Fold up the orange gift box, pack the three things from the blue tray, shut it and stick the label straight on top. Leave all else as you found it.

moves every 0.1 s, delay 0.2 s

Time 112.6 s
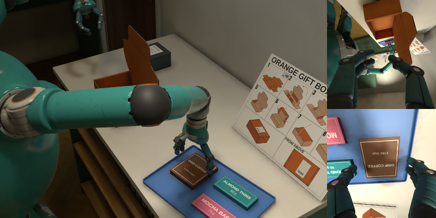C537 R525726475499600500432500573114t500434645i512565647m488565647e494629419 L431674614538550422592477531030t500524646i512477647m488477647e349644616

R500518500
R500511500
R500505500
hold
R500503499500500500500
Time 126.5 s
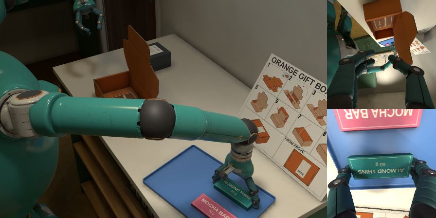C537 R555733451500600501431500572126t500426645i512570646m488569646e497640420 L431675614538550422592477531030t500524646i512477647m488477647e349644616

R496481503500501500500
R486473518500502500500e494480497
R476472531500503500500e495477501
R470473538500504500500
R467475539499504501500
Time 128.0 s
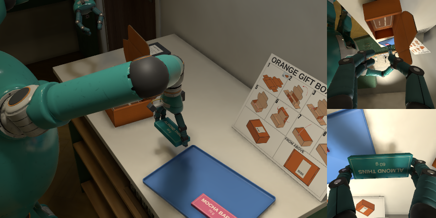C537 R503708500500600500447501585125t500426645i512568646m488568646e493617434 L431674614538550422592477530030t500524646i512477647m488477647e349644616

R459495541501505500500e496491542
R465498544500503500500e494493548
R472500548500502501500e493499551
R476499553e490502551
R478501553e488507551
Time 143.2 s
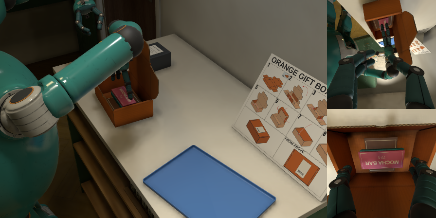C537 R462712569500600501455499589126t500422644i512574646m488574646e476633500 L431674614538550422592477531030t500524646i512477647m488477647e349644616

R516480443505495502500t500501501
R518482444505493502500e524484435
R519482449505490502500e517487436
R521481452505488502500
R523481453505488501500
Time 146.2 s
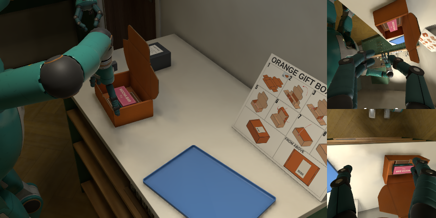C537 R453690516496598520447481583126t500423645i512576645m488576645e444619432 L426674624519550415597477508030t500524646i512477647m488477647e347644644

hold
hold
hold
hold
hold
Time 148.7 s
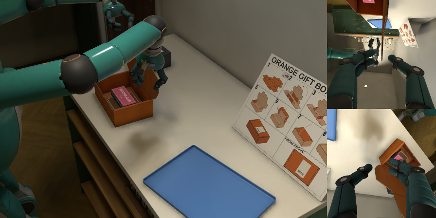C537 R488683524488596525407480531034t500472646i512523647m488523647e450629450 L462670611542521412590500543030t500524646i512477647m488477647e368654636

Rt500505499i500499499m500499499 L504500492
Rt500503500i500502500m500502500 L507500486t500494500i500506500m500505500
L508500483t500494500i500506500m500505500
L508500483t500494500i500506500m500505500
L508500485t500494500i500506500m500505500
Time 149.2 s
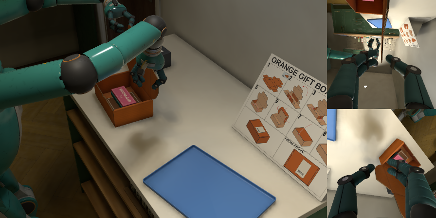C537 R488683524488596525407480531029t500476645i512522646m488522646e450629450 L464670607542521412590500543018t500518646i512482647m488482647e369654636

L507500487t500494500i500506500m500505500
L505500489t500494500i500506500m500505500
L503500492t500494500i500506500m500505500
L501500496499500501500i500506500m500505500
Lt500499499i500501499m500505500
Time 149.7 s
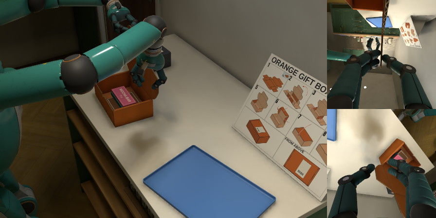C537 R488683524488596525407480531029t500476645i512523646m488522646e450629450 L468670599542521412590500543001t500508646i512491647m488490647e371654634

L500500500500500500500t500492496i500505497m500504498
Lt500484492i500511494m500509495
L500500500t500477487i500517492m500514492
Li500517492m500516492
L500500500501500498500e499496501
L498500497505501488500
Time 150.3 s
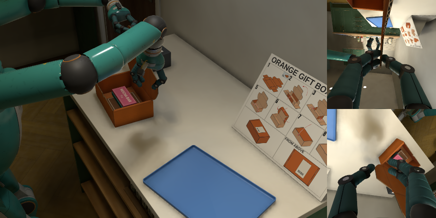C537 R488683524488596525407480531029t500476645i512523646m488522646e450629450 L468670599541521411591501543000t500507646i512492647m488492646e372654634

L494501495510502477500
L489503494514502468500m500515493
R500500500 L486506493517501462500
L486511493519500458500i500520491m500513494
L487515494519500456500
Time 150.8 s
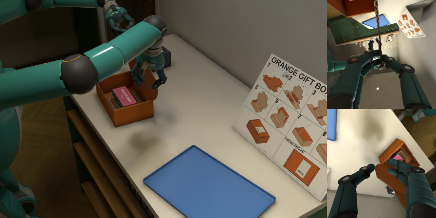C537 R488683524488596525407480531029t500476645i512523646m488522646e450629450 L465670597547519414584460537000t500506645i512491647m488494646e362657640

L489520495520500455500i500521490m500510495
L493523496520500455500e483539500
L496523497520501455500
L498522498520501456500i500518492
L502522499519500458500
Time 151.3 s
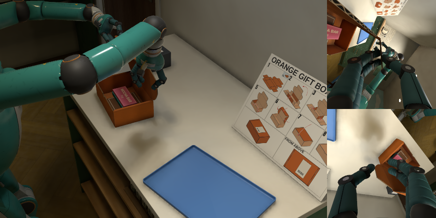C537 R488683524488596525407480531029t500476645i512523646m488522646e450629450 L459676594558507419531406514000t500507646i512492647m488494646e351671643

L505521501518500459500
L506519502516500463500
L506515502513500470500
L505510501508500483500
hold
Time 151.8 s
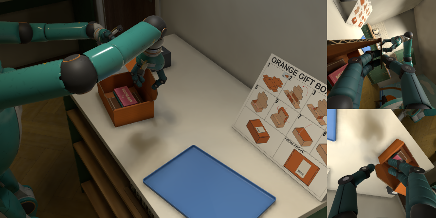C537 R488683524488596525407480531029t500476645i512523646m488522646e450629450 L460686594556489418452415478000t500507646i512492647m488494646e354694633

L501503500
hold
R501501500500499500500 L500502500499500503500t500484492i500513494m500509496
R502500502501496499500 L498498499494500513500t500495498i500504499m500503499e494491509
R503500504502494498500 L496493498489500524500t500501500i500499500m500499500
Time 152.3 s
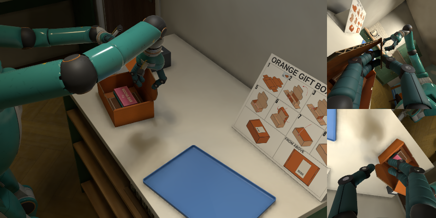C537 R488683524488596525407480531029t500476645i512523646m488522646e450629450 L461687595555487418444421475000t500507646i512492647m488493646e354695632

R503500504502493497500 L495489498485500533500t500502500i500498500m500498500
R503500504502492497500 L497486499484501537500t500503500i500496500m500496500
R504500504502492498500 L499485503483501539500t500504499i500495500m500495500
R504500504502492498500e500499504 L500485509483501538500t500513499i500488500m500487501
R503500505503492497500 L500487519485501534500t500515498i500488499m500488500
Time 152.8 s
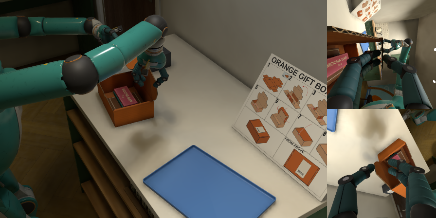C537 R490683526489596527403484517029t500476645i512523646m488522646e451630452 L459681594558500419499400500007t500513646i512489647m488490646e350681641

R503499505503492497500 L498488528488501530500t500512499m500491500
R503500504502493498500 L496491532490501525500t500504500
R503500504502493498500 L496494531496502516500t500499500i500498500
R503500504502492498500 L499496521514508497500m500499500
R503500504502492497500 L502497511530514481500t500498500e522478493
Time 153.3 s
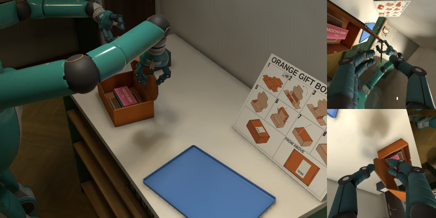C537 R492682529489595529401488502029t500476645i512523646m488522646e451631453 L458676608554512416547414518031t500526645i512477646m488478646e353667643

R503500504502492497500 L503497507537517475500
R503500504502492498500 L502497507538518474500
R503500504502492498500 L502499506538519475500
R503500505503493497500 L504499507537521476500
R504500504503493497500 L505500506537523478500
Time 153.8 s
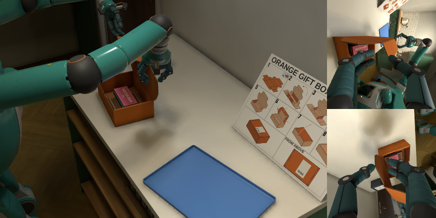C537 R493682531488594531401492486029t500476645i512523646m488522646e452632456 L458675613541546421503413451030t500524645i512477646m488477646e363655640

R504500504502492498500 L505502504536525480500
R503500504502492498500 L506503504535529483500
R502500505502492498500 L507504504534531486500
R503500504502493497500 L507506502532534489500
R504500504502493497500 L507508502530537492500
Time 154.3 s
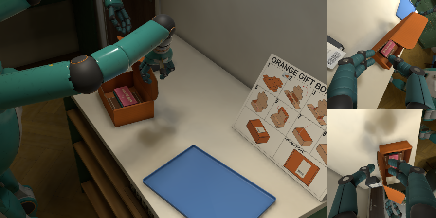C537 R495682533488593534404498472029t500476645i512523646m488522646e453634458 L461677616529579446445468423030t500524645i512477646m488477646e372645633

R503500504502492498500 L508509501529538495500
R503500504502493498500 L507508501525536498500
R502500502 L504505500515522499500
R500500501501499499500 L501502500505507500500
hold
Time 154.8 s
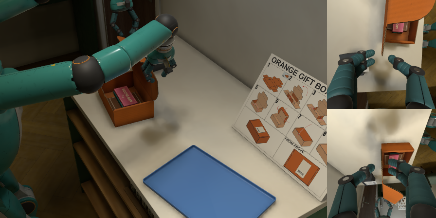C537 R497682535488593535408503461029t500476645i512523646m488522646e453636460 L464681617513596475407503464030t500524645i512477646m488477646e384640621

R500499500500500500500
hold
hold
R499506502t500504500i500496500m500496500 L501506497t500496500i500504500m500505500
R498512504500501501500e500502502 L501512495
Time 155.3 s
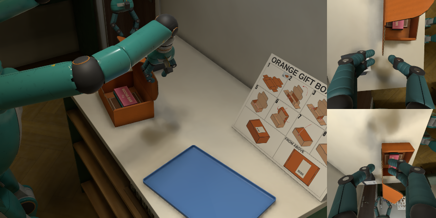C537 R497682535488593536408503460029t500476645i512523646m488522646e453636460 L464682618512596475407503465030t500524645i512477646m488477646e384640621

R498515505t500504500m500496500 L501515494500499500500t500496500i500504500
R498513505t500504500i500496500m500496500 L501514494t500496500i500504500m500505500
R498514505499501500500t500504500i500496500m500496500 L500514494499499501500t500496500i500504500m500505500
R498513505t500504500m500496500 L501512495t500496500i500504500m500505500
R498510504t500504500i500496500m500496500 L501511496t500496500i500504500m500505500
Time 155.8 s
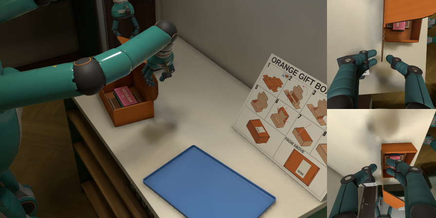C537 R496689538488593535408502462018t500482645i512517646m488517646e453638461 L464689615512596475407502463017t500518645i512483646m488484646e384643622

R499508502t500504500i500496500m500496500 L501509498t500496500i500504500m500505500
R500504501t500504500m500496500 L501504499t500496500i500504500m500505500
Rt500504500i500496500m500496500 Lt500496500i500504500m500505500
Rt500504500i500496500m500496500 Lt500496500i500504500m500505500
Rt500504500i500496500m500496500 Lt500496500i500505500m500505500
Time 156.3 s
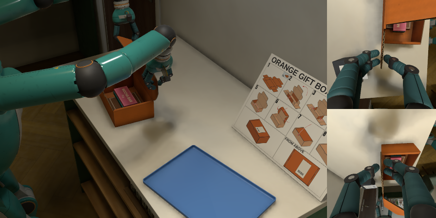C537 R495692539488593535407502462006t500488645i512512646m488511646e454640462 L465692613512596475407502463005t500512645i512488646m488491647e384645622

Rt500504500i500496500m500496500 Lt500501500i500505500m500501500
Rt500499500i500496500m500498500 Li500505500
Rt500501500i500501500m500499500 Lt500497499i500501499m500504498
Rt500506497i500497498m500496498 Lt500491497i500503498m500507497
Rt500511495i500494497m500493497 Lt500486494i500506496m500510495
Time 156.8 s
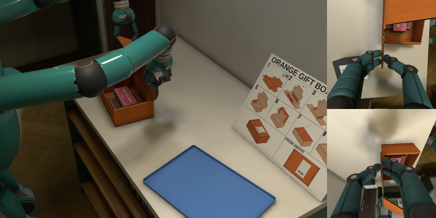C537 R495692539488593535407502462001t500490646i512508647m488508647e454640462 L465692613512596475407502463001t500511645i512493647m488493647e384645622

Rt500513494i500491496m500490496 Lt500487494i500508496m500511495
R499500500500501500500 L499500500500499500500
R495500499501509501500 L495500498500491500500
R491500497501517501500 L492500496500481499500e481495519
R487500497500525500500m500491496e496486475 L489500493499474499500e478493521
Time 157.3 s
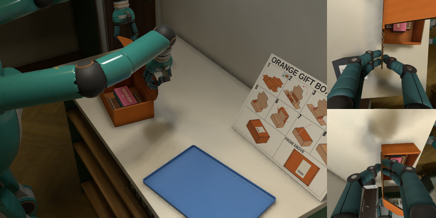C537 R495692539489593536405502467000t500492645i512508646m488508646e454639460 L464692613513596476409502458000t500509645i512493646m488494646e382645624

R484500498500530500500e495482477 L488500490499470500500
R481500501501534500500e493480481 L487500487499466499500
R480501503502536500500e493479487 L488500483499464498500
R479501505503536499500 L489500481499464497500
R479502507503535498500 L491501481499465496500
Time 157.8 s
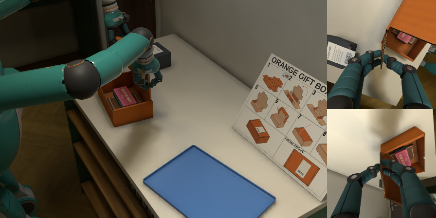C537 R487693538512592537403503524000t500492645i512507645m488508646e450630448 L458692608526596487447503415000t500509645i512493646m488493647e371640633

R480503509503535498500 L493501480499465495500
R481503511503535498500 L495502480498465494500
R483504511505534496500 L496503480498466492500
R483506511506532494500e498490529 L496504480499468491500
R484508508507527492500e499494528 L495506481499473489500
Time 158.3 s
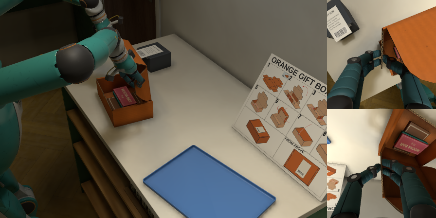C537 R477694542538588527437503578000t500492645i512507646m488507646e449622455 L454694599537593507510503401000t500508645i512493646m488494647e369637634

R485510506508521490500e500500524 L494507484500480486500
R486512502508514489500 L492510488502487486500
R489512500507508488500 L492510491503493486500
R490514498506503488500 L492511493504497487500
R491514497505501487500 L492511495505499487500e500509502
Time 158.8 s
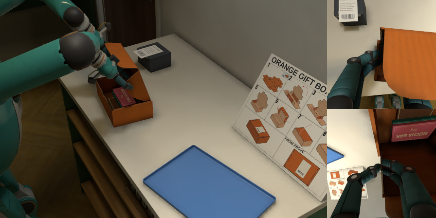C537 R470698544562575523467498595000t500492645i512507646m488507646e449622465 L450698592553581523543498410000t500508645i512492646m488494646e370638633

R492514497505499487500 L492512495506501487500
R494514496504497487500 L493512496506503488500
R495513495501495488500e503513510 L493511499507506490500
R497511495499494489500e502510508 L494509501508508492500
R499507497499495493500e501507504 L497505501506505495500
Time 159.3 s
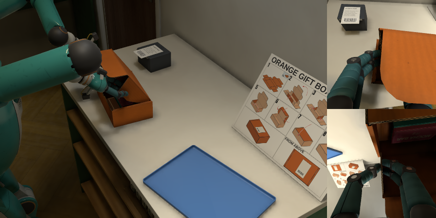C537 R466704542577556531464499593000t500492645i512507646m488507646e451629470 L446705591570565529540498408000t500508645i512492646m488495646e369645635

hold
L501499499501501500500
hold
hold
R500501500500500500500t500509496i500494498m500493497
